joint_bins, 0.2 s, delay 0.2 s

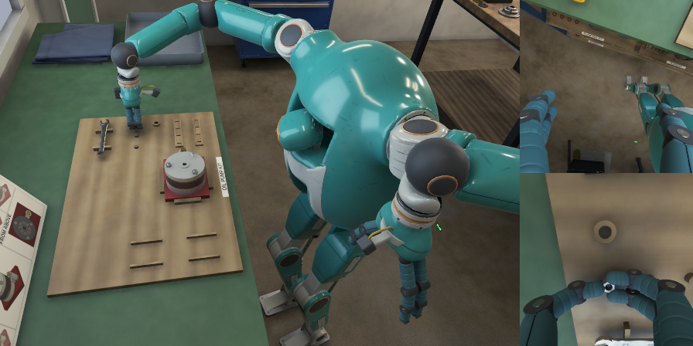R joints 57 82 -53 92 88 -79 -53, 457 -444 17, 0 0 -100, 24 97 0, 1, tips 0 -11 128, 12 8 130, -12 8 130. L joints 95 128 -61 134 -57 96 -59, 233 399 265, 1 0 -100, 0 -100 0, 126, tips 0 75 145, 12 -74 147, -12 -74 147. Torso joints 471. Base. Camera 602 619 822, -36 -62 -69, -90 43 7

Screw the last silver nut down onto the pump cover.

130 130 130 130 130 125 129 0 128 127 129 128 129 129 128 129 129 128 128 128 128 128 128 128 255 128 128 128 128 128 128 128 128 128 128 128 128 128
